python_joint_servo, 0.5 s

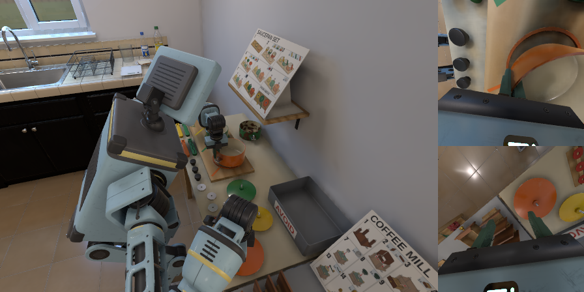R joints 142 100 -88 136 -77 107 -117, 300 -427 927, -1 0 -100, 41 91 -1, 70. L joints 112 40 -81 123 86 -97 -9, 415 145 825, -2 0 -100, 100 -2 -2, 3. Torso joints 316. Base. Camera 152 -728 1602, 24 75 -62, 95 -31 -1
right.servo_j([2.473, 1.743, -1.528, 2.380, -1.339, 1.865, -2.049])
right.gripper.move(0.070)
left.servo_j([1.958, 0.697, -1.412, 2.152, 1.493, -1.689, -0.154])
left.gripper.move(0.003)
torso.move(0.316)
base.move(0.000, 0.000, 0.000)

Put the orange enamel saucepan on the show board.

right.servo_j([2.473, 1.746, -1.528, 2.382, -1.340, 1.865, -2.050])
left.servo_j([1.940, 0.732, -1.432, 2.208, 1.419, -1.663, -0.005])
left.gripper.move(0.000)
